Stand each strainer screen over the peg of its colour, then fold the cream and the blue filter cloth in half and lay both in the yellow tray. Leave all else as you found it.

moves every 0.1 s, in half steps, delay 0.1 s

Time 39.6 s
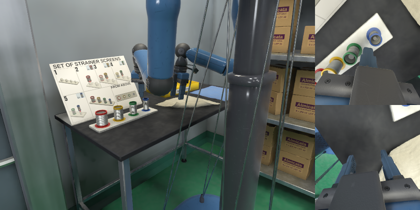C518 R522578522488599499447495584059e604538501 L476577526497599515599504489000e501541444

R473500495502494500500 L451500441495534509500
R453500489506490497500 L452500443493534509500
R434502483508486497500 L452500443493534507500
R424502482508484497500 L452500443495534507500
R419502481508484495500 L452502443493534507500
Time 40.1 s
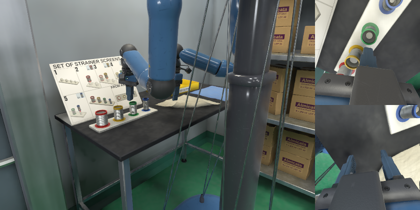C518 R512579520489599501440492580059e594541506 L462577510495599511590509457000e502541437

R421502480508484495500 L454500447493532507500
R428500482506486497500 L458498450494530505500
R446500488504490500500 L470498461494522505500
R467500493504492500500 L481498476496514504500
R486500498 L491498489
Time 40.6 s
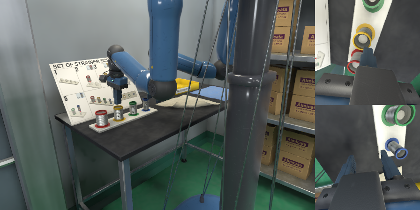C518 R491579515492599507429490570059e572541508 L450577496493599507573510432000e504542433

hold
hold
hold
hold
B500498500
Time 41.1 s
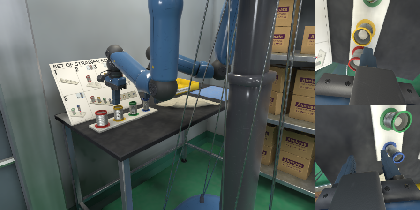C518 R490579515492599507429489569059e572541508 L449577495492599507572511431000e504542433

L500498500500502500500 B500494500
L502498502 B499487500
B498480499
B498473499
B498467499
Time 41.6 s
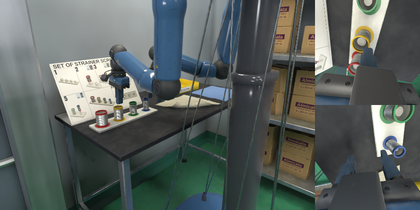C518 R495579519492599508429489569059e576541512 L454577499493599508571511430000e508542436

B497461500
B497457500
B497453499
B496450499
B496446499
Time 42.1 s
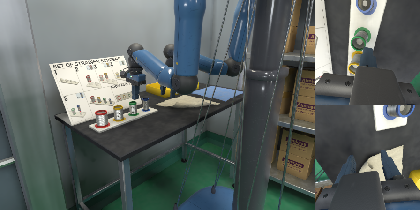C518 R513579535492599507429489569059e593541526 L472577515493599507571511430000e524542451

B496443499
B496442499
B496442499
B496442499
B496443499
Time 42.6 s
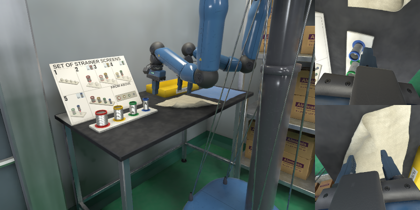C518 R538579556492599507429489570059e617541547 L497576537492599507570511430000e548542472

B496446499
B496448499
B496451499
B496455499
B497460499
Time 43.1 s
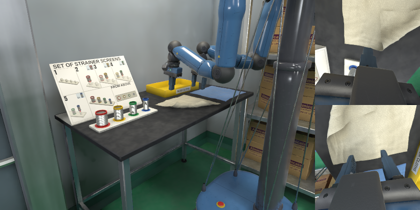C518 R562579578492599507429489570059e644541570 L521576558492599507570511430000e575542495

B498465499
B498471499
B498478499
B499484500
B500491500
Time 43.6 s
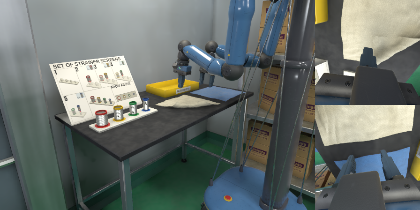C518 R574579588492599507430489570059e655541580 L533576569492599507570511429000e586542505

hold
hold
hold
hold
hold
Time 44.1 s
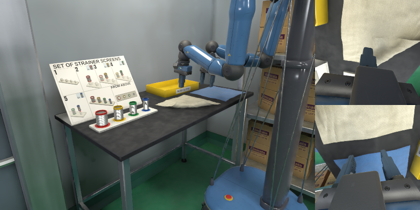C518 R574579588492599508430489570059e656541580 L532577568493599508570511429000e586542506

hold
hold
hold
hold
L503516492498500498500
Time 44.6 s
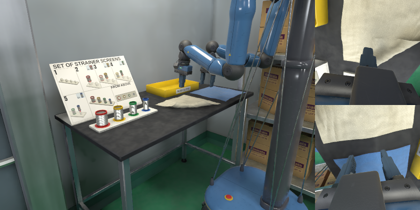C518 R574579588492599507430489570059e656541580 L533577569493599507570511429000e586542506

L506536483496500497500
L509556475493502493500
L512570470493502493500
L513570472493500493500
R498500498 L509564477493502495500
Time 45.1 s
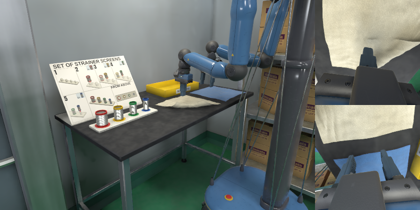C518 R574579588492599507430489570059e656541580 L535590563498600502570503428000e589542503

R491500491 L504548485498502496500
R481500480 L501534494
R468500466500502500500 L500524500
R458500457500504500500 L502516498
R463500462 L502508482498500498500
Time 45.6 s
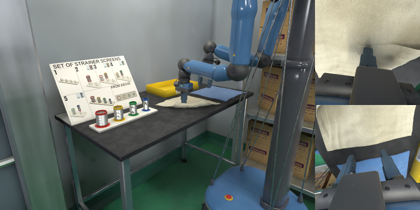C518 R569579582492599508430489571059e652541580 L536601560500600500569500428000e590542502

R475498473 L504502463493500495500
R488498487 L510502446491500493500
R498500496 L512502434491500491500
L512500430489500489500
L512502430489500489500
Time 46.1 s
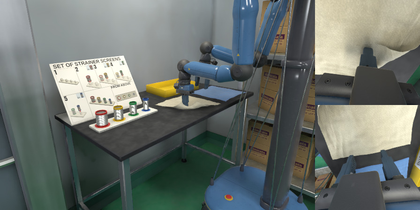C518 R564580577492599508431489571059e646540579 L538602548506600495569492428000e594541499

L509502428489498489500
L509502428487498490500
L512500430487500490500
L512500430489500491500
L509502438491500491500
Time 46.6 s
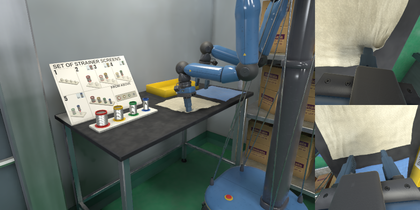C518 R564580577492599508431489571059e646540579 L540601530516598485568478430000e599541497

L506498453491500493500
L503486473
L499472494498500500540
L490456513505500505540
L477448529511500511540
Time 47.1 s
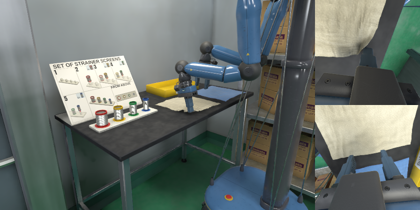C518 R564580577492599508431489571059e646540578 L541597522518597481567474431000e602540497

L467448544518500516540
L458452555521500522540
L453456558523500523532
L454460556523500521500
L467468544518500518500
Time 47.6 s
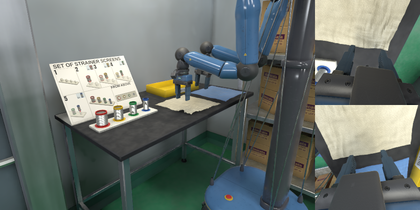C518 R564580577492599508431489571059e646540578 L530583536500600500570500428058e599541498

L479478529514500512500
L490488513
hold
hold
hold
R497514504498502496500 L497516504498502498500
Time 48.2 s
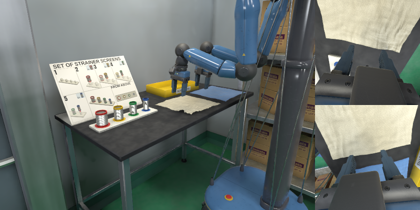C518 R564579577492599508431489571059e646540579 L526579541493599508569510429058e598541499

R495532509495502495500 L493534509496502497500
R490552515493502493500 L488552516493502493500
R488566518491502491500 L484566520491502491500
R490564515491502493500 L488564516491502493500
R493552509496502497500 L491554509496500497500
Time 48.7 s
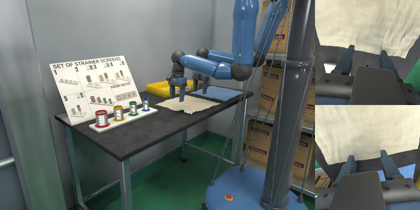C518 R562591580499600502432497573059e642539580 L524591544498600502568503427058e592541501

R499540504498500498500 L497542504498500498500
R500532500 L500530502
R500522500 L502520500
R500514500500500500485 L502514500502500500485
R500508500 L500508498
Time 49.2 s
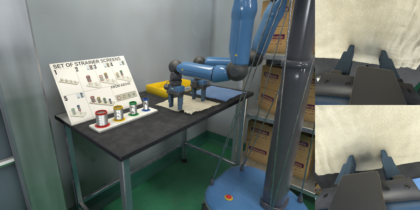C518 R561602582501600500432501573058e640538580 L523602546500600500568500427058e590542503

R502506502500500500490 L498506498500500500490
R502506502500500500490 L498506498500500500490
R502506502500500500490 L498506498500500500490
R504506503500500498490 L498506498500500500490
R504506503500500498490 L498506496500500500490
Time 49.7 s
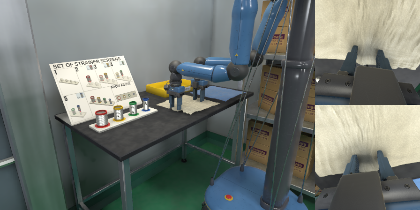C518 R561602582500600500432500573044e641538580 L522602545500600500568500427047e590542503

R502506502500500500490 L498506498500500500490
R502506500502500500490 L500506500500500500490
R500506500502500498490 L500506500500500500490
R500506500500500498490 L502506500500500500490
R498506500500500500490 L500506502500500500490
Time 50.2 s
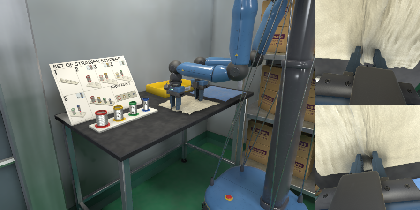C518 R561602582500600500432500573023e641538580 L522602545500600500568500427025e590542503

R500506500500500500493 L500506502500500500490
R500506500500500500493 L500506502500500500490
L500506500500500500490
L500506500502500500492
L500506500500500500492
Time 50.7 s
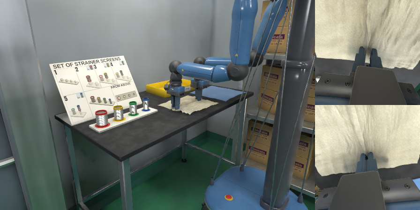C518 R561602582500600500432500573004e640538580 L523602545500600500568500427015e590542503

L500506500500500500492
R502506502500500498495
L500506498500500498495
hold
hold
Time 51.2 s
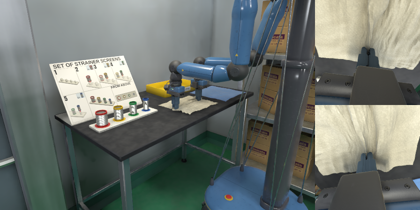C518 R561602582500600500432500573002e640538580 L522602546500600500568500427007e590542503

hold
L502506498
hold
hold
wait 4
R502494500502502500500 L502494498500500502500
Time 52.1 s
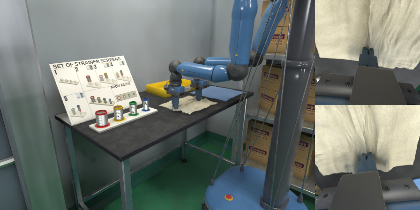C518 R561602582500600500432500573002e640538580 L522602546500600500568500427002e590542503

R502480500504502501500 L502480498502500504500
R498454502507500507500 L498454502507500505500
R495432505509500509500 L497432506511500509500
R488418514516498512500 L489418511514498514500
R479408523520498518500 L480408519518498518500
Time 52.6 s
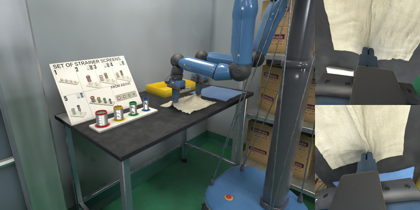C518 R559588583493599508432489573002e643539580 L521588547492599508568511427002e593541501

R469404530521498522500 L473402527521498520500
R466402534523498521500 L470402532523498521500
R464404537525498521500 L468404536523498521500
R467410542523498519500 L469410540523498521500
R473430558516500516500 L475432556518500516500
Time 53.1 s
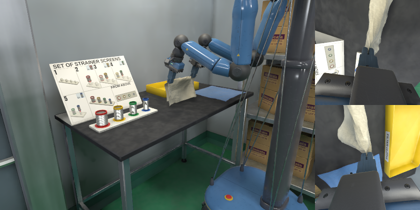C518 R551563592475593526435464567002e641538579 L514563555474593526565536433002e592542502

R479456573511502511500 L479456573511502511500
R485480589507502505500 L479480591507502505500
R488496600504504503500 L480494603504504503500
R489500604 L483500607
R488500602502504502500 L485500607502504502500
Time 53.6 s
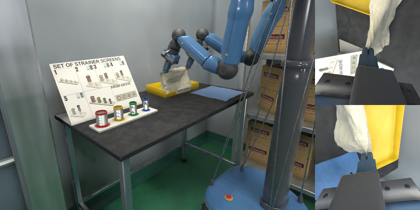C518 R546555615469589533439454565002e637537583 L508555578468589534560546435002e581541510

R490500600502504502500 L485500605502504502500
R492498600504504501500 L485500605502504502500
R490498600504504501500 L483500605502504502500
R490500602502504502500 L483500605502504502500
R490500602502504502500 L483500605502504502500
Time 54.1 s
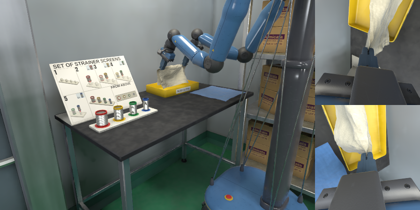C518 R543555643469588536442452566002e631534593 L504555608469588536558548434002e569536528

R488500600502504502500 L483502605502504502500
R486506596502504502500 L478506599
R479514589502504502500 L471514590502502502500
R467526579 L463528579
R460538565 L456540566500502502500
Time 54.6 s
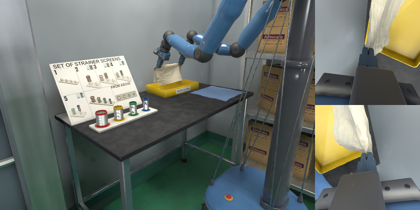C518 R538558670469587538445451567002e623527605 L498557636469587538555549433002e559526547

R465548547500500500500 L461548545498500500500
R479552525498500498500 L475554523496500499500
R500554500495500495500 L496558497496500497500
R517554478493500493500 L513556474493500495500
R528550462493502495500 L525552461491500495500
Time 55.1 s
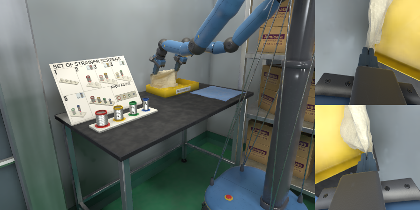C518 R533572678472589535443455569002e616520613 L492572644471589536556546431002e553516557

R533544458493502495500 L531546456491500495500
R535542457493500493500 L533544454491500493500
R535542455493500493500 L533544456493500493500
R537544455491500493500 L533544456493500495500
R537542455491500493500 L533542456491500495500
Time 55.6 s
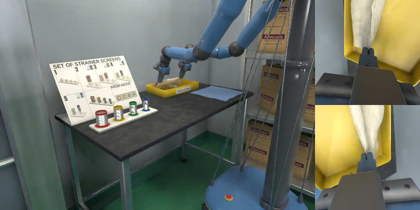C518 R543585666477593528441464572002e624528606 L502586631477593529559537428002e559525548

R537542455493500493500 L535542455491500495500
R537542455493500493500 L535542453491500493500
R535540457493502493500 L533540456491500493500
R532536462493502495520 L529538460493500495520
R525528471495500495500 L522530469496500497500
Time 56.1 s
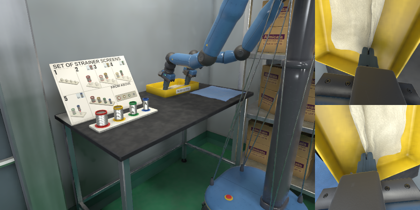C518 R552596655482596522440472575002e629532601 L511596621482596522560528426002e563530542

R516518480498500496500 L514518480496500499500
R509510489 L507508489
hold
hold
hold
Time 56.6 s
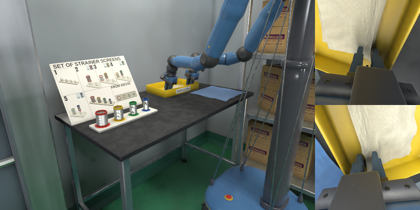C518 R555599652484597520439474575022e632534599 L513599617483597520561526425022e566532539

L500500500
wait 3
R502484498 L502484498
R503464496 L503466496
R509442491 L509442491500500498500
R514426484498500498536 L516424484498500498536
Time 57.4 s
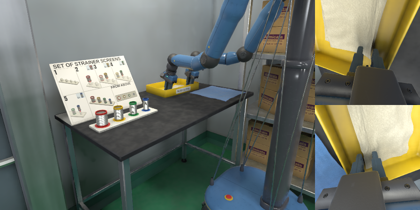C518 R555595651484597520439474575022e633534598 L513596617483596520561526425022e566532538

R527426475496498497500 L529424476496498497500
R542438469494498497500 L547438472495498495500
R561462470494498497500 L570464475495498495500
R574482477495496495500 L589484483495496495500
R582496482495496495500 L599496490496496497500
